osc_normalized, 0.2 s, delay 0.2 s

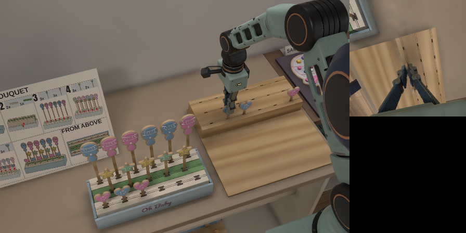R 574 37 113, 0 -1 -100, 100 1 0, 8. Base. Camera -210 452 1095, 62 -18 -76, -32 -95 -3

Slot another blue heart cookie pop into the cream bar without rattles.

[-0.049, 0.028, 0.192, 0.000, 0.000, 0.000, 0.90, 0.000, 0.000, 0.000]
